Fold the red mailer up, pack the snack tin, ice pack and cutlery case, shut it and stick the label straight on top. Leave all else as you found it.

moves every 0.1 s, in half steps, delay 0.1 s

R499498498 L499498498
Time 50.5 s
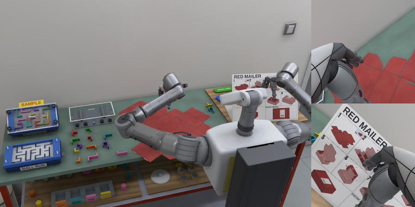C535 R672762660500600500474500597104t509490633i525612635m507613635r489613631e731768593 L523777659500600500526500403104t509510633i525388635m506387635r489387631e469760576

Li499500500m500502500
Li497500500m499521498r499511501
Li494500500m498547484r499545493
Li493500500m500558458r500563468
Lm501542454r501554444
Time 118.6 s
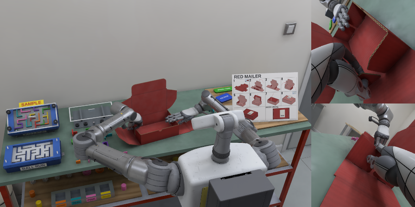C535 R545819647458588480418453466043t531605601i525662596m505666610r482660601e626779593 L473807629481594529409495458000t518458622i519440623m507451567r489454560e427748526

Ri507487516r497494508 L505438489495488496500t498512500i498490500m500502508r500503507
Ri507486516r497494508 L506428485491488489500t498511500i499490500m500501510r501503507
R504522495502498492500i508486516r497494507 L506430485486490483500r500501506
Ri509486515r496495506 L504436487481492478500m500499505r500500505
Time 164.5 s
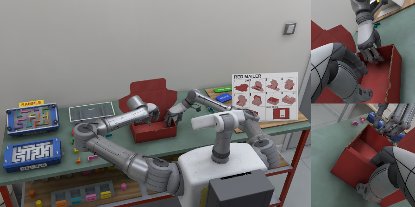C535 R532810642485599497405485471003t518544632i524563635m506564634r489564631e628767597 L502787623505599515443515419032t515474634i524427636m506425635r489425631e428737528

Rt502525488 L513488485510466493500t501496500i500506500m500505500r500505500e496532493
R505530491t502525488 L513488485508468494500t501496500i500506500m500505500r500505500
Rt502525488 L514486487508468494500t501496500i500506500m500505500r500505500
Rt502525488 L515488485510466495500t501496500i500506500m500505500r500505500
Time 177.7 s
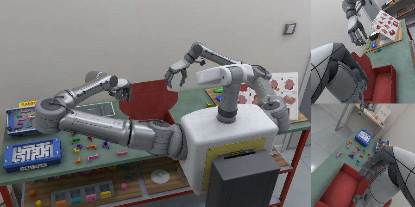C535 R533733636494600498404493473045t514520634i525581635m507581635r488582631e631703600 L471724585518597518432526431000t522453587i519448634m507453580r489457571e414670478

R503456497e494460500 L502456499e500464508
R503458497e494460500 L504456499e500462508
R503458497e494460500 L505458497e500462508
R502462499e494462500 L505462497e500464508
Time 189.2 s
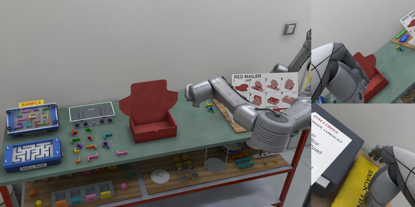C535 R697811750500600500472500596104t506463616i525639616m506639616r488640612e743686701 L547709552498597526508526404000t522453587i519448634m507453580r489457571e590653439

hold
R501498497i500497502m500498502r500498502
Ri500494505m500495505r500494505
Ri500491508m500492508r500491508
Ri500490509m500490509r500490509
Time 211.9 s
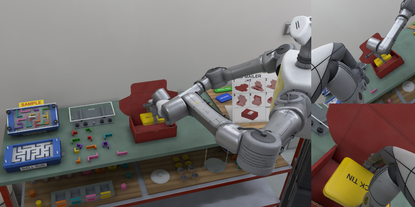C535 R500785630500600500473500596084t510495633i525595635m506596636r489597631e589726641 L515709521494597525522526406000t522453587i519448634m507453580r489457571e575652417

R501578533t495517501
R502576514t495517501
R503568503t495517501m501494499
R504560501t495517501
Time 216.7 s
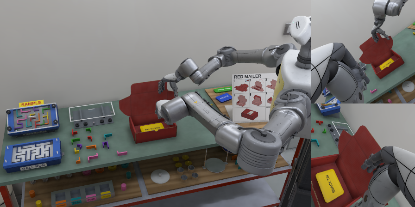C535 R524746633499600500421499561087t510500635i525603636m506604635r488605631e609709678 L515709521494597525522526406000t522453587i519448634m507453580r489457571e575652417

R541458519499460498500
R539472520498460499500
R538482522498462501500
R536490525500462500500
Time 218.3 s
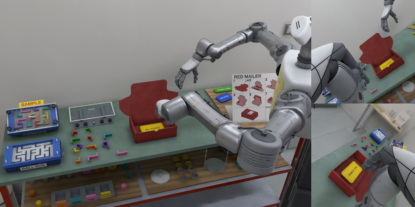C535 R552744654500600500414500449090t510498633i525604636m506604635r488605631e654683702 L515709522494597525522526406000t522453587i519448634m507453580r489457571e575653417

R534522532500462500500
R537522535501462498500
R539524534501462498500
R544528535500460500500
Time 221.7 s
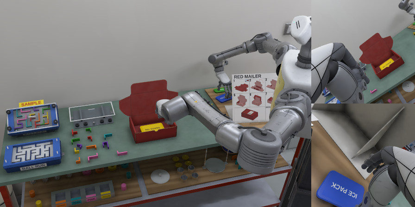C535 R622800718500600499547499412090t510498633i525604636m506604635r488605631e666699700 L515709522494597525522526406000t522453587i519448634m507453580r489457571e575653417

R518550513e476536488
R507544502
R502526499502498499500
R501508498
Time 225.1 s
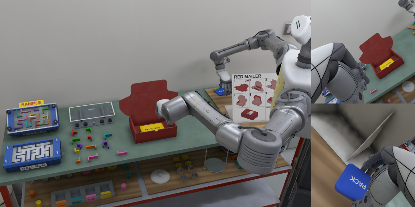C535 R620792714500600501536501407064t512509634i524590635m507590635r489590631e669694701 L515708522494597525522526406000t522453587i519448634m507453580r489457571e575652417

R439448426498534501500t500519498e501470504
R436452423498532501500t500519498
R435454421499530502500t500519498
R437458418499528502500t500519499
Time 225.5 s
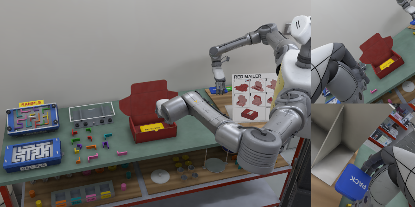C535 R607781699501600501511501401064t512509634i524590635m507590635r489590631e671686702 L515708522494597525522526406000t522453587i519448634m507453580r489457571e575652417

R435456419498528501500t500518499
R433456420498528501500t500518499
R433458421499528502500t500519498e480492502
R433458421499528502500t500519498
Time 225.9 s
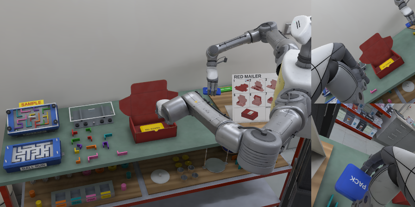C535 R592772682501600501489501401064t512509634i524590635m507590635r489590631e669684702 L515709522494597525522526406000t522453587i519448634m507453580r489457571e575652417

R433458421499528502500t500519498
R435458419499528502500t499519498
R435460421499530502500t499519499i500490500
R439466434499534502500t499519499
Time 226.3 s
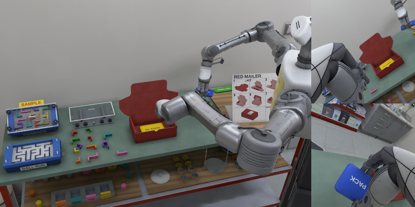C535 R578763665501600501469501405064t512509634i524590635m507590635r489590631e663683702 L515709522494597525522526406000t522453587i519448634m507453580r489457571e575653417

R443472446499536502500t499519498
R450478456499538502500t499519498
R454482463499538502500t499519498
R458484469499538502500t499519498
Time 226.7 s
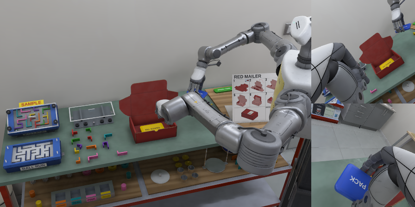C535 R565758653501600500445501417064t512509634i525590636m507590635r489590631e657685702 L515709522494597525522526406000t522453587i519448634m507453580r489457571e575653417

R459488472501538502500t499519498
R460490476501540502500t499519498
R463490480501540502500t499518498
R465492481501538502500t499518498
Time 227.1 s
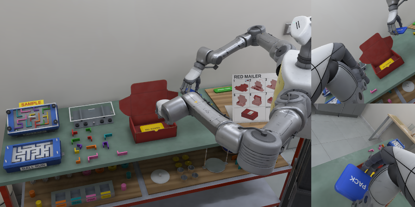C535 R556755647501600500423501436064t512509634i525590636m507590635r489590631e653689701 L515709522494597525522526406000t522453587i519448634m507453580r489457571e575653417

R465492481501538502500t499519498
R466494483501538502500t499519498
R466494485501538502500t499519498i499490499
R469496486501538502500t499519499m500495500
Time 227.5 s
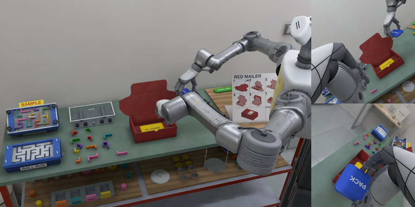C535 R548754643501600500408501461064t512509634i525590636m507590635r489590631e647698698 L515709522494597525522526406000t522453587i519448634m507453580r489457571e575653417

R468496484501538502500t499519498
R466498485501538502500t499519498
R467500487501538502500t499519498
R467502487502538501500t499519498
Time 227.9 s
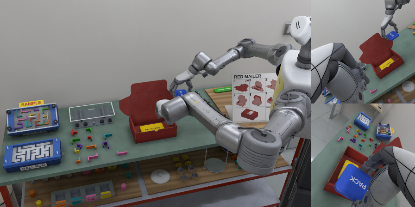C535 R541753640500600499401500489064t512509634i525590636m507590636r489590631e639707694 L515709522494597525522526406000t522453587i519448634m507453580r489457571e575653417

R467502487502538499500t499518498r501497500e447530468
R466506485500538500500t499518498e446528466
R467510487501538502500t499519498
R467512487502536501500t499519498
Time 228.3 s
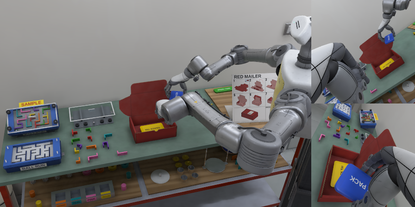C535 R533755637500600499402500518064t512509634i525590635m507590636r489590632e629714687 L515709522494597525522526406000t522453587i519448634m507453580r489457571e575652417

R467514487502536499500t499519498
R468520489502538499500t499519498
R468524489500538500500t499519498
R466528489501538502500t499519498
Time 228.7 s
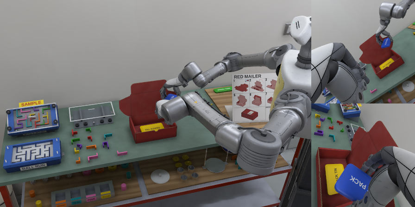C535 R525758634500600500411500546064t512509634i525590635m507590636r489590632e618722677 L515709522494597525522526406000t522453587i519448634m507453580r489457571e575653417

R466532491502536501500t499519498
R466538491502536499500t499519498e453518445
R464540492500538500500t499519498
R464540492501538502500t499519498
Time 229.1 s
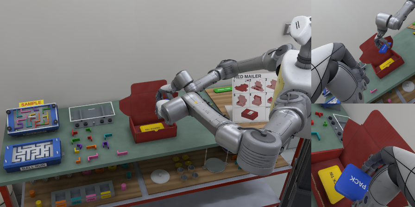C535 R517766632500600500428500569064t512509634i525590635m507590636r489590632e608727666 L515709522494597525522526406000t522453587i519448634m507453580r489457571e575653417

R469540492501534502500t499519498
R482524497500520500500t499519499
Rt499519499
R503498503501502502500t499519498
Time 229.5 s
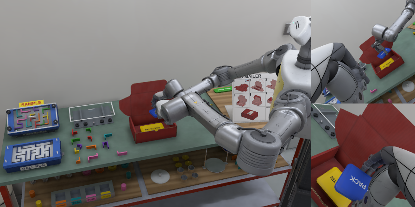C535 R510774630500600500446501584064t512509634i525590635m507590636r489590632e601731655 L515709521494597525522526406000t522453587i519448634m507453580r489457571e575653417

R505498503t499519498r500497500
Rt499519498
Rt499519498
Rt499519498
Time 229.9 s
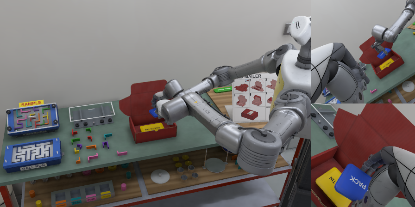C535 R510774631500600500447500585064t512509634i525590635m507590636r489590632e601731654 L515709522494597525522526406000t522453587i519448634m507453580r489457571e575652417

R493508498500508500500t499519498
R478526496500522500500t499519498
R466546497500532500500t499519498
R461560503500536500500t499519498
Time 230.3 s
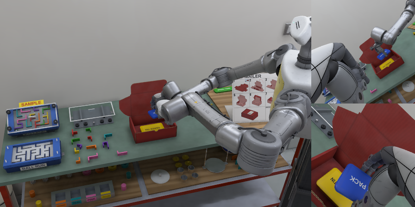C535 R507777630500600500453500589064t512509634i525590635m507590636r489590632e599732650 L515709522494597525522526406000t522453587i519448634m507453580r489457571e575653417

R468568511501528502500t499519498e465498435
R485576519501514502500t499519498e483504457
R498576521t499519498e495512468
R504568513t499519498e497512470
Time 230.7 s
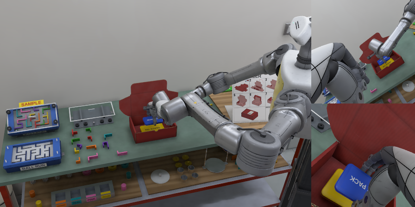C535 R500792632501600500472500596064t512509634i525590635m507590636r489590632e592732637 L515709521494597525522526406000t522453587i519448634m507453580r489457571e575652417

R506554505t499519498r499497499e495510470
R504540499t499519498e494508473
R502524499t499519498i500490499
R502508501t499519498r500497500
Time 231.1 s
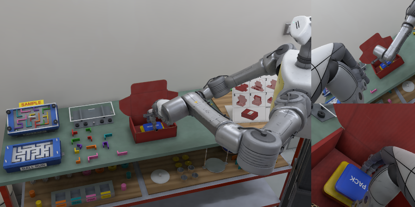C535 R500805633500600500472500596064t512509634i525590635m507590636r489590631e592735632 L515709522494597525522526406000t522453587i519448634m507453580r489457571e575652417

Rt500509500i500495500m500497500r500498500
Rt500501500i499500500m500499500r500500501
Rt500499500i500501500m500501500r500501500
Ri500501500
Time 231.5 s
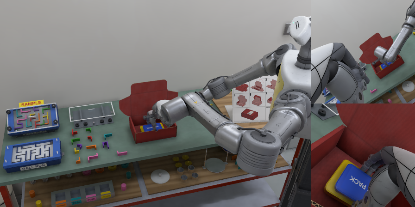C535 R500807633500600500472500596065t512508634i525590636m507590636r489590631e593735631 L515709522494597525522526406000t522453587i519448634m507453580r489457571e575652417

Rt500499500i500501500m500502500r500501499
Ri500501500r500502500
Rt499496500i500505500m500505500r500505500
Rt499494500i500508500m500508500r500509500
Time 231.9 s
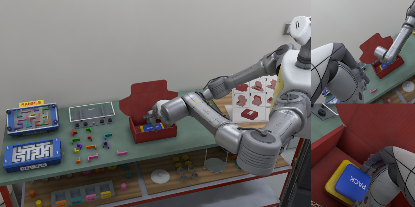C535 R500807633500600500472500596069t511507634i525592635m507592636r488592631e592735631 L515709521494597525522526406000t522453587i519448634m507453580r489457571e575652417

Rt499495500
Rt500498500i500504500
hold
hold
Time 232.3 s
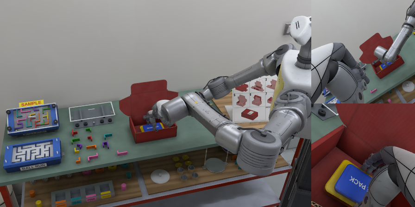C535 R500807633500600500472500596082t511502634i525600636m507600636r488601631e593735631 L515709522494597525522526406000t522453587i519448634m507453580r489457571e575652417

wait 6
R505498503
hold
hold
hold
R502464501
R504428501
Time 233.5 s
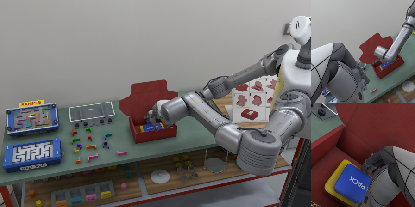C535 R500807633500600500472500596082t511502634i525600636m507600636r488601631e593736631 L515709522494597525522526406000t522453587i519448634m507453580r489457571e575652417

R508408491
R518402482e496480528
R542406486499496498500e511488547
R566416498499492498500t500502500i500499500m500499500r500497500e532500559
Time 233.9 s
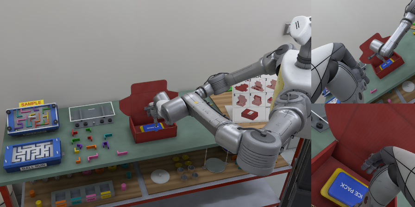C535 R502789631499600500472500596082t511502634i525600636m507600636r488601631e593733639 L515709522494597525522526406000t522453587i519448634m507453580r489457571e575652417

R582426510499488498500t501505500i500496500m500495500r500494500e546508564
R589432518499488498500e550504565
R592438521499490498500t501505500i500496500m500495500r500494500e549502563
R590438524499492498500t501505500i500496500m500496500e546488566
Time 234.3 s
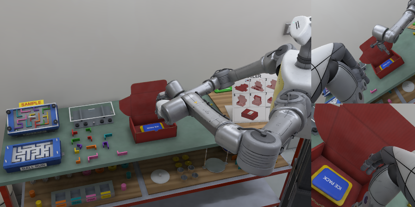C535 R518772632499600500464500593074t511506634i525597636m507596636r488596631e604734653 L515709522494597525522526406000t522453587i519448634m507453580r489457571e575652417

R589442528t500501500i499500500m500500499e532434595
R590450536499506498500t500506500i500497500m500498499e523384614
R594460550499518496500t500501500i500499500m500499500e526374603
R594466558499526496500t500503500e532386582
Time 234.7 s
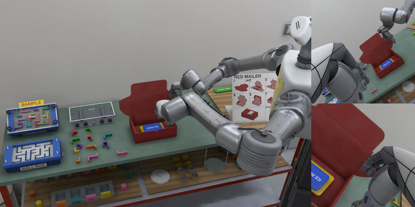C535 R537760638498600500463499593068t512509634i524594636m507594635r489592631e612722674 L515709521494597525522526406000t522453587i519448634m507453580r489457571e575653417

R592472565499530496500t500499500i500499500e542404567
R589480570499530496500e552420556
R584488574499524496500e565432552
R579496579499516496500e580446547
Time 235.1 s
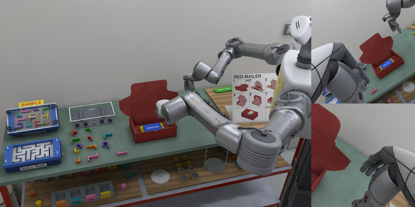C535 R556754651498600500483500598065t512511634i525592636m507592635r489592631e623701690 L515709522494597525522526406000t522453587i519448634m507453580r489457571e575653417

R575502585499504498500e595458541
R569508588499492498500e604454536
R564514590499484498500e606448529
R560518591500476500500e608444521
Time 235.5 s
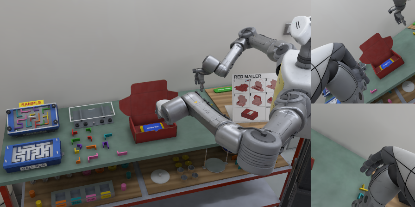C535 R572755670500600500486500599065t512511634i525592636m507592635r489592631e644690699 L515709522494597525522526406000t522453587i519448634m507453580r489457571e575653417

R560520591500472500500e608440512
R557518590501472502500e601436504
R557518590501472502500e588436495
R558520592500472500500e576438490
